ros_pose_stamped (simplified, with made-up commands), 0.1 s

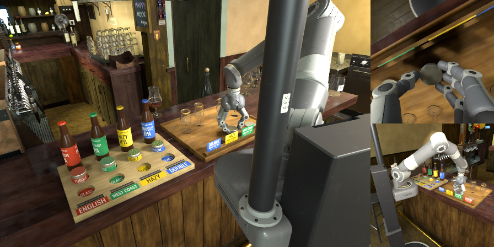R 583 -110 48, 0 1 -100, 21 98 1, 54, tips 0 -42 176, 30 21 178, 0 36 178, -30 19 178. Base. Camera -376 403 622, 85 -25 -46, -29 -95 -4
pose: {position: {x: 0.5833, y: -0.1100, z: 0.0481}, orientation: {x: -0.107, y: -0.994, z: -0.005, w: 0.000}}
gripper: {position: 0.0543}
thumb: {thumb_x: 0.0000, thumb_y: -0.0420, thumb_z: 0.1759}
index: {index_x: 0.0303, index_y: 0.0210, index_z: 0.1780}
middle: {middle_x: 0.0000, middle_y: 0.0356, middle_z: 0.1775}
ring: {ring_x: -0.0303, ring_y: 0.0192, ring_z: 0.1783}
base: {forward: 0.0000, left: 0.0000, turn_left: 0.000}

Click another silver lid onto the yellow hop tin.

pose: {position: {x: 0.5716, y: -0.0684, z: 0.0570}, orientation: {x: -0.064, y: -0.998, z: -0.005, w: 0.001}}
gripper: {position: 0.0396}
thumb: {thumb_x: 0.0000, thumb_y: -0.0378, thumb_z: 0.1749}
index: {index_x: 0.0303, index_y: 0.0191, index_z: 0.1775}
middle: {middle_x: 0.0000, middle_y: 0.0345, middle_z: 0.1773}
ring: {ring_x: -0.0303, ring_y: 0.0174, ring_z: 0.1779}
